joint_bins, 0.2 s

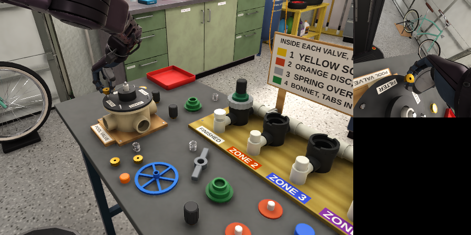R joints 63 54 -93 90 114 -56 -85, 415 -175 125, 0 0 -100, -24 97 0, 17, tips 13 23 104, 20 53 105, 5 52 105, -8 33 49, -18 33 44. Torso joints 820. Base. Camera -16 -810 471, 65 54 -53, 62 -78 -5

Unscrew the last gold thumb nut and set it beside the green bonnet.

132 126 128 135 123 133 147 7 128 128 128 128 128 128 128 128 128 128 129 127 128 129 128 128 128 128 128
